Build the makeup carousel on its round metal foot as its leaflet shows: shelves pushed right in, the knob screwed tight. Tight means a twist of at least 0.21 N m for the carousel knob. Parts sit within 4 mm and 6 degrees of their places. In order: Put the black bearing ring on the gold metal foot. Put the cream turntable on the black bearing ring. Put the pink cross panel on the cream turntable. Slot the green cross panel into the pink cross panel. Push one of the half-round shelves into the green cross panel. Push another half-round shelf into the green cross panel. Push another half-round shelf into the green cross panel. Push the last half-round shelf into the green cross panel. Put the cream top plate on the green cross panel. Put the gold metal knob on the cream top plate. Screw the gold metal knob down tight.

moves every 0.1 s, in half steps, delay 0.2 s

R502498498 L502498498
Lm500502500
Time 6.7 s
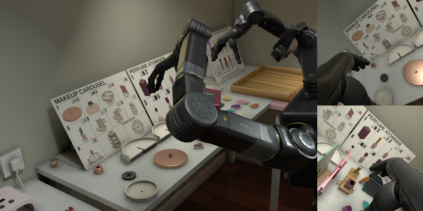C522 R564606629500600500417500556096t515488623i521606624m504606625r487607622l472604602e648597640 L503603534500600500583500444096t515512623i521394624m504394625r487393622l472396602e514590450

Li498500500m500519499r500511501l500502501
Li496500500m500544485r500542494l502524507
Li495500500m501555462r502563467l506554496
Lm502540457r503550448l507561468
Li498500500m502517469l505538455
Lm501504488l501511465
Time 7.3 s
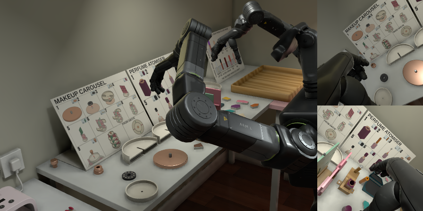C522 R564606629500600500417500556096t515488623i521606624m504606625r487607622l472604602e648597640 L504603534500600500583500444076t515512623i517395624m505448599r488450602l476438605e514590450

Lm500501494l500500486
Li500501500m500500496r500500495l500499494
L484522502500496500500t500494501i500506501
L459560505500492500500t500489501i500511501m500500498
R500498498 L438594508500488500500t500488501i500514498
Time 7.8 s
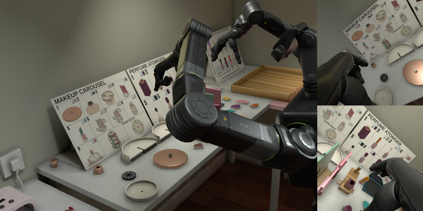C522 R564606629500600500417500556096t515488623i521606624m504606625r487607622l472604602e648597640 L503603534500600500583500444071t515512623i515396624m506456575r490460568l478462561e514590450

L430604509502486500500t500489499i500512495
L430604511502486502500t500493498e483546494
L430602509502484502500t500495496e486538498
L432602509500486502500t500496499i500502500
L432602511502484502500t500491502i500508500m500500498r500499498l500499498
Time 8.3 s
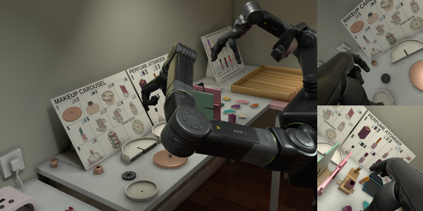C522 R564606629500600500417500556096t515488623i521606624m504606625r487607622l472604602e647598640 L488626537500600500588500453045t515495623i516414620m506457574r490460566l479461560e509601449

L432604511502486502500t500499498i500499500m501500500r500499500l500499500
L430604511502486502500t500496497i500502499m501500500r500499500l501500500
L432602511500486500500t500493496i500506499m500500498r500500498l501500498
L432602511502484502500t499503498i499497500m499500501r500501500l501500500e487536524
L444598509502488502500t498506499l500500501
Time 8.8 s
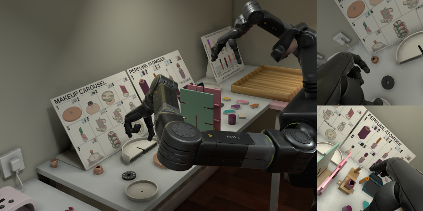C522 R564606629500600500417500556096t515488623i521606624m504606625r487607622l472604602e648598640 L471651540499600500593501464037t515489620i516417620m507457574r490459566l479461559e505612452

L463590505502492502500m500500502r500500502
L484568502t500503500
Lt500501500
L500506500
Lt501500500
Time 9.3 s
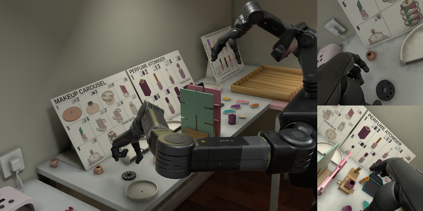C522 R564606629500600500417500556096t515488623i521606624m504606625r487607622l472604602e648597640 L461672541499600500596501471043t514493619i515413620m506457574r490460566l479461560e503619456

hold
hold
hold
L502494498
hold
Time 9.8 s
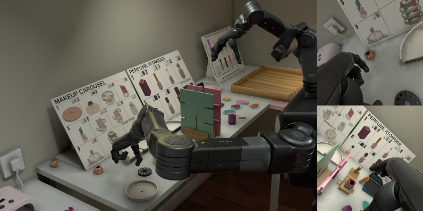C522 R564606629500600500417500556096t515488623i521606624m504606625r487607622l472604602e648597640 L461673541499600501596501471043t515493619i515413620m506457574r490460566l479461560e503619456

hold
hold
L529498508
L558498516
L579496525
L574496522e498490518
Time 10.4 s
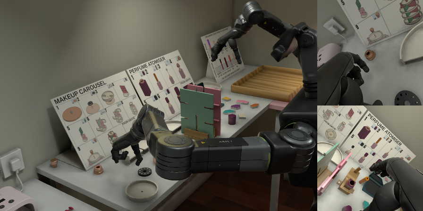C522 R564606629500600500417500556096t515488623i521606624m504606625r487607622l472604602e648597640 L464672542499600501596501471043t515493619i515413620m506457574r490460566l479461560e503619456

L551496515
hold
hold
hold
hold
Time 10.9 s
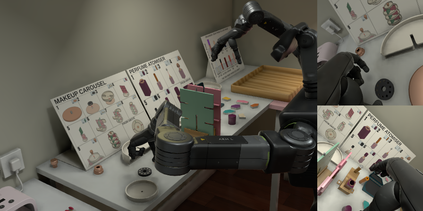C522 R564606629500600500417500556096t515488623i521606624m504606625r487607622l472604602e648597640 L476672546498600501596502471043t515493619i515413620m506457574r490460566l479461560e503618458

L500518500
L500536500
L500548500498500500500
L498542500
L500534500
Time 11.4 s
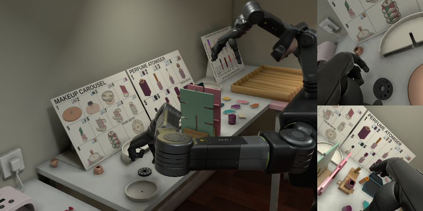C522 R564606629500600500417500556096t515488623i521606624m504606625r487607622l472604602e648597640 L476676546499600500596501471043t515493619i515413620m506457574r490460566l479461560e503620459

L500528498
L502522498
L500522498e499504504
hold
hold
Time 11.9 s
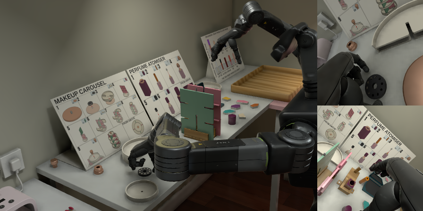C522 R564606629500600500417500556096t515488623i521606624m504606625r487607622l472604602e648597640 L476684546499600500596501471043t515493619i515413620m506457574r490460566l479461560e502624460

L502506498
hold
hold
L500514498t501495493i501505492
L500524498t501495492
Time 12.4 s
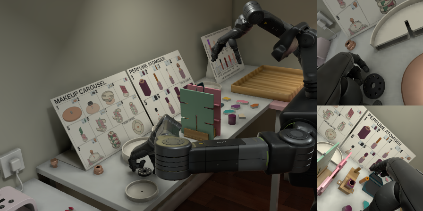C522 R564606629500600500417500556096t515488623i521606624m504606625r487607622l472604602e648597640 L476685546499600500596501471043t514493619i515413620m506457574r490460566l479461560e502623460

L498526498t501495492i500504492
L499522496t501495494i500504494
Lt502495496i501505496
L501512496t502494498i501505498
Lt501495500i501504500
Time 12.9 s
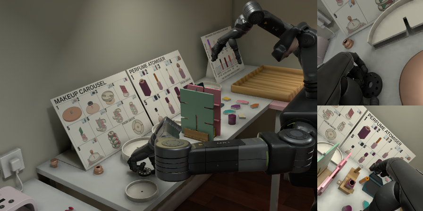C522 R564606629500600500417500556096t515488623i521606624m504606625r487607622l472604602e648597640 L476688546499600500596501471032t515486608i516421609m506457574r490460566l479461560e502625460

L500502498t500498500i500502500r500500499
L500480498t501493499i501506498m500500497r500500497l500500498
L500452498t501489498i502511497
L502434498t501488498m500500497r500500497l501500497
L502440498t501487497i502513496m500500497r500500497
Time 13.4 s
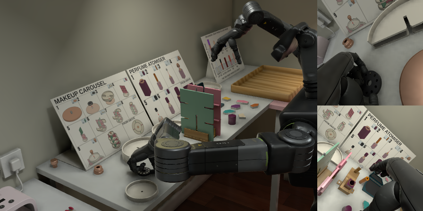C522 R564606629500600500417500556096t515488623i521606624m504606625r487607622l472604602e648597640 L475685546499600500596501471027t516482607i516424607m506456572r490460564l479461558e502624460

L502462498m500500497l501499497
Lm500500497r500500497
Lm500500497l500500498
Lm500500497r499500497l500500498
L502498498
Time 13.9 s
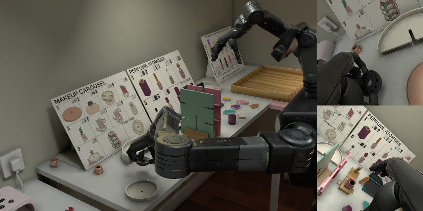C522 R564606629500600500417500556096t515488623i521606624m504606625r487607622l472604602e648597640 L475677546499600500596501471027t516482607i517424607m506456568r491460560l479460555e503621459

Lt501487496m500500497r500499498l500499498
hold
hold
L502498498m500499499r499499499l500499499
hold
hold
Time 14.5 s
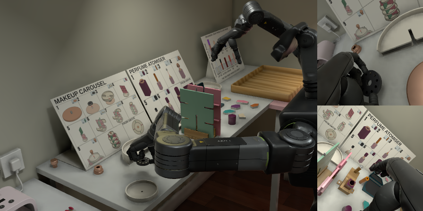C522 R564606629500600500417500556096t515488623i521606624m504606625r487607622l472604602e648597640 L476677546499600500596501471027t516482607i517424607m506456563r490459557l478458552e503621459

L502452498500504500500i501512497r500499499e503476496
L504408501500510500500e507454493
L522382517500518502500
L544398534500526502500
L571432558499532504500
L583468571499532504500
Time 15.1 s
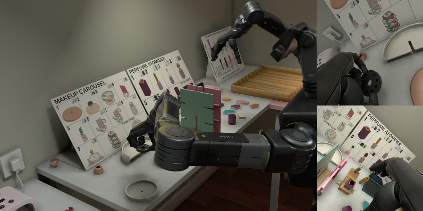C522 R564606628500600500417500556096t515488623i521606624m504606625r487607622l472604602e648597640 L479659549498600500592502461027t516481607i516424607m506455563r490458556l478458551e504612459

L591502578499534504500e498488564
L589526574500534502500
L566562551500528502500
L539592527502522502500
L515602508502512500500
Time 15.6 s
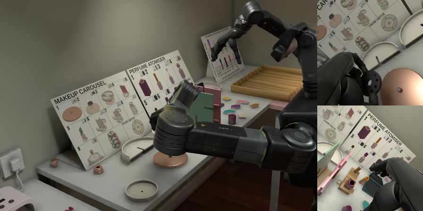C522 R564606629500600500417500556096t515488623i521606624m504606625r487607622l472604602e648597640 L498661566495600500578504438027t516481607i516424607m506455563r490458556l478458551e503611472

L504590499502506500500e494544503
L501554496
L500524498
hold
L502498498
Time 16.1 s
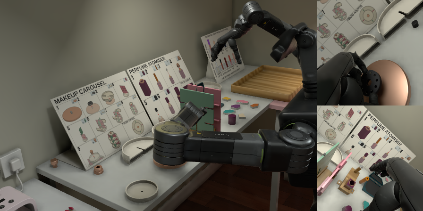C522 R564606629500600500417500556096t515488623i521606624m504606625r487607622l472604602e648598640 L500678567494600501575505434027t516481607i516424607m506455563r490458556l478458551e502620473

hold
L500498498499502496500
L500498498499502492500
L500500498499500490500
L503504496499500494500
L500506498
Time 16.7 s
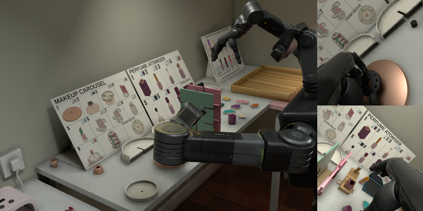C522 R564606629500600500417500556096t515488623i521606624m504606625r487607622l472604602e648598640 L500678567498600500574502433027t516481607i516424607m506455563r490458556l478458551e502620473

L500508498
L500508498
L500510498
L500510498
L500512498
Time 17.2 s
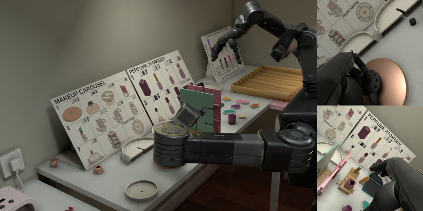C522 R564606629500600500417500556096t515488623i521606624m504606625r487607622l472604602e648598640 L500681567500600500574500433027t516481607i516424607m506455563r490458556l478458551e502621473

L502512498
L502512498
L502510498
hold
L500500498
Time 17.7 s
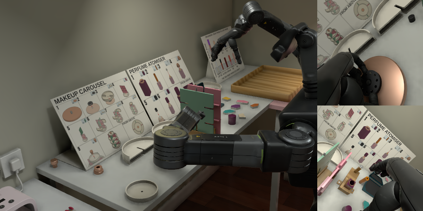C522 R564606629500600500417500556096t515488623i521606624m504606625r487607622l472604602e648598640 L501684567500600500574500433027t516481607i516424607m506455563r490458556l478458551e501623473

hold
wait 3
L498498498
hold
hold
hold
